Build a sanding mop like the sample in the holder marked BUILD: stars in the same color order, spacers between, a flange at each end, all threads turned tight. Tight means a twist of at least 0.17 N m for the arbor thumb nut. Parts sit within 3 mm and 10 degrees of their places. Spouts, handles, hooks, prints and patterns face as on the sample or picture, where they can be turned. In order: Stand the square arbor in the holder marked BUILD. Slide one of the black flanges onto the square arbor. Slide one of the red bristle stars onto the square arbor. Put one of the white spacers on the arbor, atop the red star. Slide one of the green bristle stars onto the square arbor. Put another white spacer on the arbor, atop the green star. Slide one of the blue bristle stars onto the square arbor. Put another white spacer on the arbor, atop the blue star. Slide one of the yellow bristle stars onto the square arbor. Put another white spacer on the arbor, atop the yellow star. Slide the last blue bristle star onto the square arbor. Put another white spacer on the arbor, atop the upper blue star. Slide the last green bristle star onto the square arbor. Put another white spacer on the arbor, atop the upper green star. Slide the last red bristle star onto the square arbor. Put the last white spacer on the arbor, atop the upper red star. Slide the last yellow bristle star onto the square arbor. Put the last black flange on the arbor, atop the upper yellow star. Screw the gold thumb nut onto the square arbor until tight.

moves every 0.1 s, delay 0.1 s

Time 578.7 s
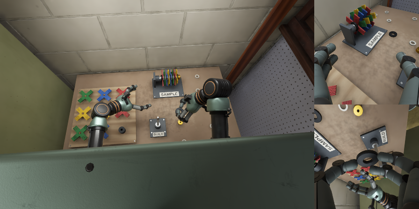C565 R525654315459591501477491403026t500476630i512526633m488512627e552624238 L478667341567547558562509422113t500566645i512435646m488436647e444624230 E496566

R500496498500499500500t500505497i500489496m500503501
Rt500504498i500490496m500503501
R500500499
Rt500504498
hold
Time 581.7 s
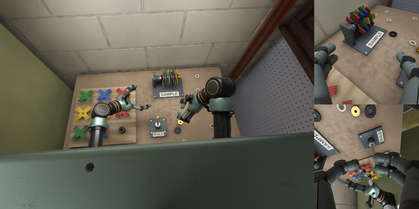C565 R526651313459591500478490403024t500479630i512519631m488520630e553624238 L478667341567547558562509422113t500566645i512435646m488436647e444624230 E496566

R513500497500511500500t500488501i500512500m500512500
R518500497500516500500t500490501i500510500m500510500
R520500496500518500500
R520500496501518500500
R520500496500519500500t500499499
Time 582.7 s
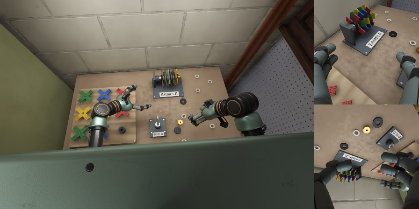C565 R544652311465591522429490430048t500467630i512532631m488532631e586616224 L477667341567547558562509422113t500566645i512435646m488436647e444624230 E496566

R520500496500519500500
R520500497500519500500
R519500496500518500500
R517500496500517500500
R513500497500513500500
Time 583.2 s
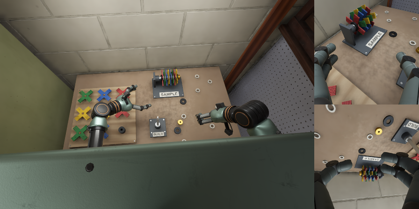C565 R556653310476591534408490462048t500467630i512532631m488532631e603604219 L477667341567547558562509422113t500566645i512435646m488436647e444624230 E496566

R508500498500508500500
R503499499500504500500
hold
hold
hold
hold
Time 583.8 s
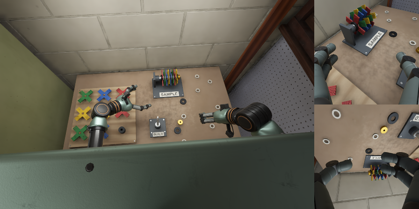C565 R559653309480591536405490472048t500467630i512532631m488532631e609599218 L477667341567547558562509422113t500566645i512435646m488436647e444624230 E496566

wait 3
B497503503
B488511512
R498499498 B475521524
B466529533
B463532536
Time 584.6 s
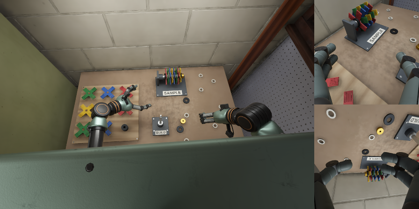C566 R558653308479591536405489472048t500467630i512532631m488532631e606599215 L476668340566548558562508422113t500566645i512435646m488436647e441623227 E496566

B467529533
B476521524
B489510511
hold
hold
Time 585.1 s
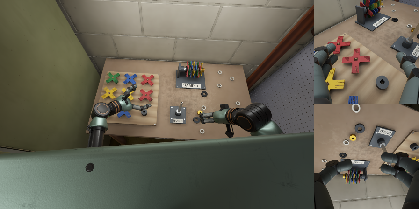C565 R560652311480591537404491472048t500467630i512532631m488532631e611600221 L479667343567546558562509422113t500566645i512435646m488436647e446624233 E496566

hold
hold
hold
hold
hold
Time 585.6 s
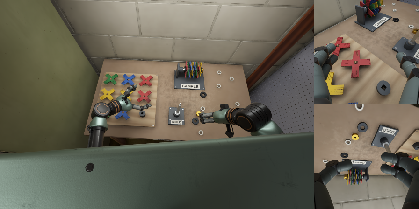C565 R559653309480591536405490472048t500467630i512532631m488532631e608600218 L477667341567547558562509422113t500566645i512435646m488436647e444624229 E496566

hold
hold
R499507502
R498517503
R497531506
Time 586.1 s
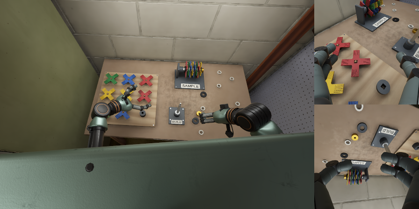C565 R559654310480591536405490472048t500467630i512532631m488532631e606601217 L477668341566547558562509422113t500566645i512435646m488436647e443624229 E496566

R496543510
R496549511
R496550511
R497551511
R497547511
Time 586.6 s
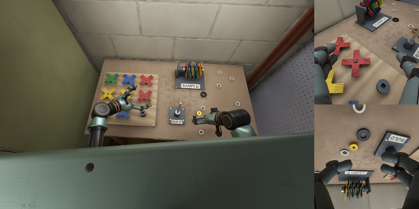C565 R557677315479591536405490472048t500467630i512532631m488532631e585614217 L477667341567547558562509422113t500566645i512435646m488436647e444624230 E496566

R497535508
R498523504
R500510501
hold
R500499499
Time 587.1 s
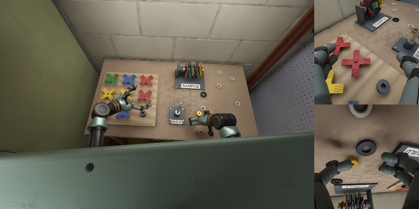C565 R556694319480591536405490472048t500467630i512532631m488532631e576618222 L478667341567547558562509422113t500566645i512435646m488436647e444624230 E496566

hold
R500500499 L500500500
R499505499 L500504503
R499510499 L500509507
R499513499 L501518514
R499513498501501500500t500504500i500496500m500496500 L502526521
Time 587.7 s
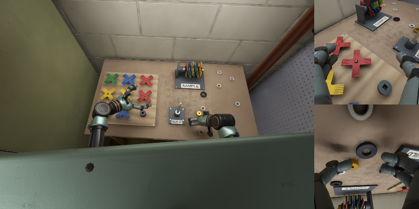C565 R556696319480591536405490472048t500467630i512532631m488532631e575619223 L478670343567547558562509422113t500566645i512435646m488436647e444624232 E496566

R499508498t500511500i500489500m500488500 L502530524
R499502498 L501529523
Rt500505500i500494500m500495500 L501522517
Rt500498499i500499499 L501513510
Rt500503497i500495497m500498498 L500505504501500501500
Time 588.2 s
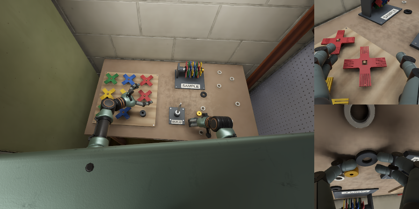C565 R556700318480591537404490472032t500474630i512525632m488522631e573619222 L479683354567547558562508422113t500566645i512435646m488436647e443623248 E496566

hold
Rt500505498i500494498m500496498
Rt500506498i500493498m500497499
Ri500492498m500497500
Rt500507497i500491497
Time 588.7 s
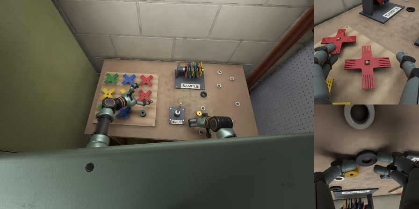C565 R556700318480591537404490473030t500474629i512525631m488518629e573619222 L479686356566547558562510422113t500566645i512435646m488436647e442623250 E496566

Rt500508497i500490497m500497500
R500498499i500489496m500497499
R500492499t500509497i500488496m500497499
R499484499500499500500
R499475499500495500500t500510495i500486494m500497499
R500468500500491500500
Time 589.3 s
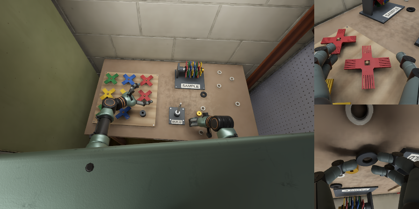C565 R556697318480591537405490472028t500476630i512526632m488515628e574619221 L479686356566547558562510422113t500566645i512435646m488436647e442623250 E496566

R501464500500486500500t500511495i500484494m500497499
R500463500500483500500i500485494
R500463500500482500500t500509496i500486494m500499500
R500463500500482500500t500508497i500486495m500501501
R497465501500482500500t500506497i500488495m500503501
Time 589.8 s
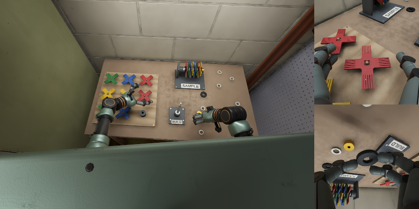C565 R556679319471591531414490449025t500476630i512526633m488512627e586615223 L479686356566547558562510422113t500566645i512435646m488436647e442623250 E496566

R492468502500482500500t500505497m500503501
R486472504500481500500t500504498i500490496m500503502
R481476506500482500500m500503501
R474479508500482500500t500504498
R470482510500482500500
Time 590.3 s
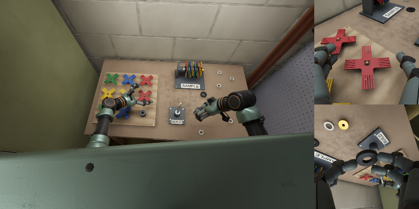C565 R550663320463591519436490424028t500476630i512525632m488515629e590616232 L479686356566547558562510422113t500566645i512435646m488436647e442623250 E496566

R468484510500482500500i500490496
R468484510499482500500t500506497i500489495m500499500
R470485509499483500500t500507497m500498500
R471485509500484500500t500508497i500488495
R478489507500487500500
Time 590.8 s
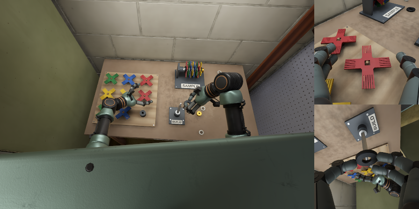C565 R534654325459591506465490407028t500475630i512525632m488516629e567624246 L479686356566547558562510422113t500566645i512435646m488436647e443623250 E496566

R487493504500492500500i500489495m500499499
R494496501
hold
Rt500506497m500501501
Ri500490496m500501501
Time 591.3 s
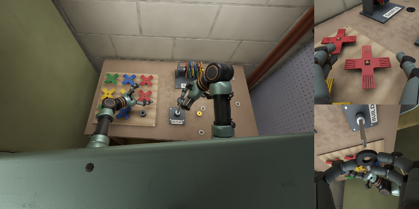C565 R527651328458591500478490403027t500475631i512525632m488514628e557624252 L479686355566547558562510422113t500566645i512435646m488436647e443623250 E496566

R500501499 L500500499
R501507499501499500500m500501500
R502515499
R502519499t500505497
R501521499
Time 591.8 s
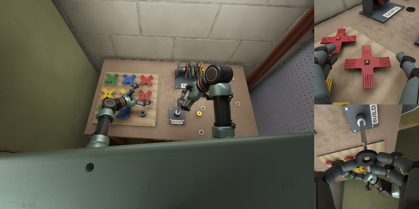C565 R528655328458591500478490403028t500475631i512525632m488515629e558624251 L479686355566547558562510422113t500566645i512435646m488436647e443623250 E496566

R501521498t500506497i500489495
R500522498
R500529499t500507497m500499500
R500536500
R500540499
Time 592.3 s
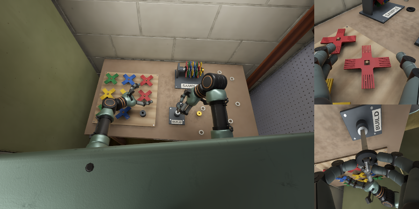C565 R528668328458591500478490403028t500475631i512525632m488516629e558624249 L479686355566547558562510422113t500566645i512435646m488436647e443623250 E496566

R499539499
R499533499
R500524499
R500512499
R500503499500500499500
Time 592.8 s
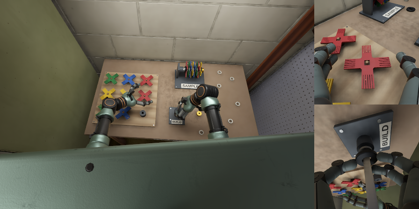C565 R528687328458591500478490403028t500475631i512525632m488515629e558624248 L479686355566547558562510422113t500566645i512435646m488436647e443623250 E496566

Rt500506497
Rm500501500
Rt500505498i500492497 L500500499
Rt500502499i500497499m500501500 L500505499500499500500
R500500500t500499500i500501500 L500510499
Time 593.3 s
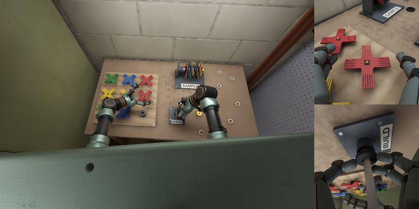C565 R528688328459591500478490403028t500475631i512525632m488515629e558624249 L479686355566547558562510422113t500566645i512435646m488436647e443623250 E496566

Rt500498500i500502500m500502500 L500513499
R500499499t500496500i500504500m500503500 L499512499500499499500t500495500i500505500m500504500
R500491499t500493500i500507500m500510501 L499508499t500487500i500512500m500512500
R500482499500502500500t500492499i500508500m500514501 L500502499500500500500i500512500m500512500
R500475498500508500500t500495499i500504499m500513501 L501499500t500491500i500512500m500512500
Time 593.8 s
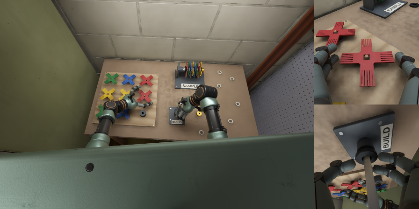C565 R528687328459591500478490403035t500471631i512528632m488519629e557624248 L479692355566546559563509423104t500561645i512440647m488440647e442622253 E496566

R500471497500513500500t500498500 Lt500504501i500500501m500502501
R500466498500516500500 Lt500501501i500500501m500505501
R500463499500518500500i500500499 Lt500495502i500501501m500506502
R500463499500519500500 Lt500492501i500504500
R501465499499520500500 Lt500489501i500507500m500508501
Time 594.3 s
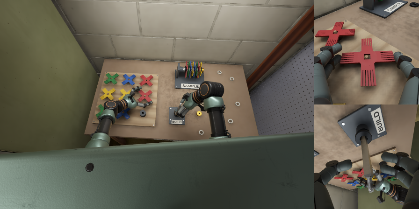C565 R528670328460591510456491411048t500467630i512532631m488531630e556624243 L479692356566547559563509423097t500560646i512447647m488444647e442622254 E496566

R506468502499520500500 L500499499t500490500m500510500
R512474505499519500500t500504499i500496500m500496500 Li500504500m500511500
R520483509500519500500i500495500m500495500 Li500503500m500513500
R526490512500520500500t500504499i500495500
R531495514500520500500i500499500m500499501
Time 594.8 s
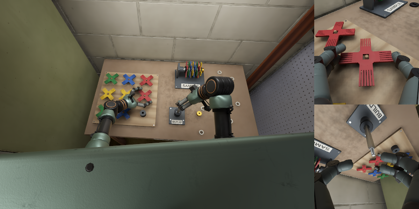C565 R533656330467591523427490433043t500469630i512530631m488529630e558624241 L479692356566547559563509423091t500556646i512454647m488443646e443622254 E496566

R532497515500519500500t500504499i500499499m500499500
R534497517500520500500t500503500i500498500m500498500
R533497517500520500500t500501500m500498500 L500498499
R532498516500519500500t500502499i500497499m500497499 L500492499
R532498515500519500500t500501500i500499500m500499500 L500484497500501500500
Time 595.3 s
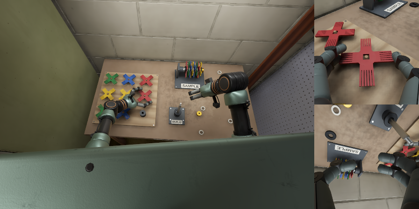C565 R551654340477592533407490464036t500473629i512526631m488526630e577622245 L479692356566547559563509423091t500557646i512455647m488443646e442622253 E496566

R532497515500520500500i500499500m500499500 L501476489500505500500
R532497516500519500500t500498501i500500501m500500501 L503471480500509500500
R532497516500519500500t500500501 L505471471500513500500
R532497516500520500500 L506471466500517500500
R531498516500519500500 L506472465500518499500
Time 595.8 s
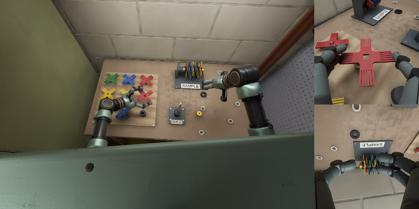C565 R569653349490592538401489499035t500473629i512525631m488525631e590617250 L480680348572547550553509416091t500557646i512455647m488443646e442624244 E496566

R530498515500518500500 L506471464500519499500
R523497511500514500500 L507471464500518499500
R516498507500510500500 L507470463500519500500
R507498503 L507471462500519500500
L507472463500518499500
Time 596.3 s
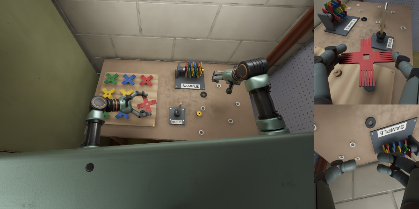C565 R582653356500592539404489526034t500474630i512525631m488525631e596614256 L484666330584547527526509404091t500557646i512455647m488443646e440624236 E496566

L507472464500518499500
L506474468500517499500
L505480475500514499500
L504487484500509499500
L502493492
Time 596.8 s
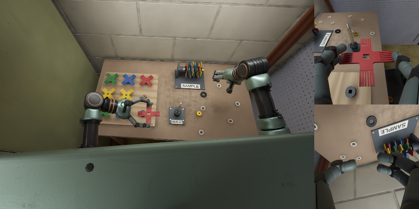C565 R583652357501592539405489528034t500474630i512525631m488525631e596613257 L488652311588547499494509401091t500557646i512455647m488443646e442624232 E496566

hold
L499499499
hold
hold
hold
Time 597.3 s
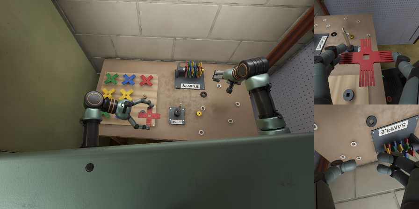C565 R583653356501592539405489528034t500474630i512525631m488525631e596613256 L489649308588547494489509401091t500557646i512455647m488443646e443624232 E496566

B501497500
B506488500
B513476500
B521464500
R506504503 B525455501
B529448501
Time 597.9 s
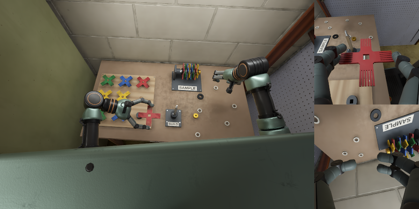C565 R584652357502592540405489528034t500474630i512525631m488525631e600614260 L490649309589546494489509401091t500557646i512455647m488443646e448624236 E496566

B529446501
B528450500
B525454500
B521462500
B515473501
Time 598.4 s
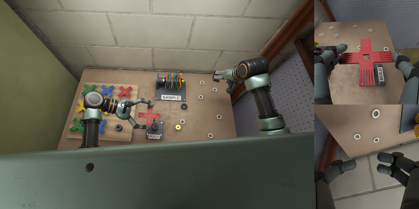C566 R583653356501592539405489528034t500474630i512525631m488525631e594613256 L488650308588547494489509401091t500557646i512455647m488443646e442624231 E496566

B507486500
hold
hold
hold
hold
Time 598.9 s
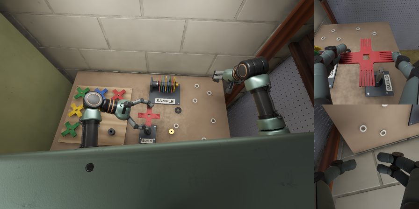C566 R582653356501592539405489528034t500474630i512525631m488525631e595614256 L488649308588547494489509401091t500557646i512455647m488443646e442624232 E496566

hold
hold
hold
hold
hold
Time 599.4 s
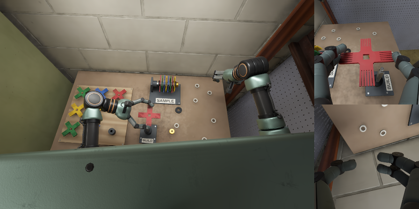C566 R583653356501592539405489528034t500474630i512525631m488525631e595613256 L488650308588547494489509401091t500557646i512455647m488443646e442624232 E496566

hold
R500507501 L497502493
R500518504 L494506486
R500532507 L491511480
R500543509 L490515478501501500500
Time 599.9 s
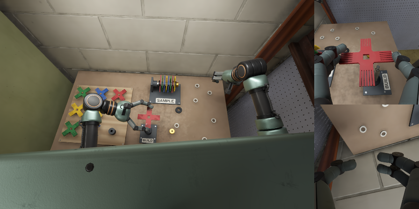C565 R583655357501592539405489528034t500474630i512525631m488525631e594614256 L488650307588547494489509401091t500557646i512455647m488443646e442624230 E496566

R499549510 L493517485
R499550511 L498519494500500500500
R501550512 L500520499
R501548511 L500521501
R500535507 L500527500
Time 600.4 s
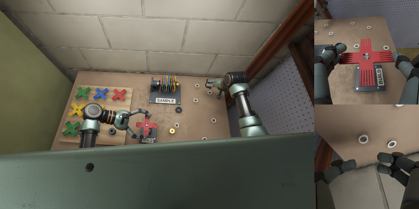C565 R584683364501592539405489528034t500474630i512525631m488525631e583618262 L485661300588547494488509401091t500557646i512455647m488443646e439623225 E496566

R500522504 L499534499
R500509501 L499537498
R500502499 L499536499
L500530499
L500520500
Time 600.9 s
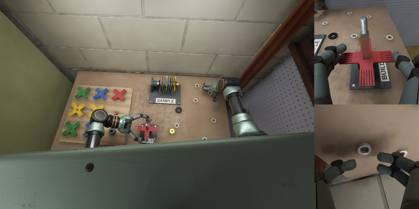C565 R584694366501592539405489528034t500474630i512525631m488525631e579618267 L485679300588546494488509401091t500557646i512455647m488443646e439624229 E496566

L499510499
hold
hold
L500499499
L500499499
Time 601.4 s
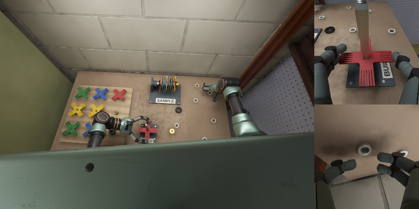C565 R584694366501592539405489528034t500474630i512525631m488525631e579618266 L485685300588547494488509401091t500557646i512455647m488443646e438624231 E496566

R499502499 Lt500496500m500507501
R500508500 L500501499t500499500m500501500
R500512500500501500500 Lt500501500i500498500m500499500
R501514499 Lt500503500i500497500m500497500
R500510499t500505500i500495500m500495500 L499496499t500504500i500495500m500497500
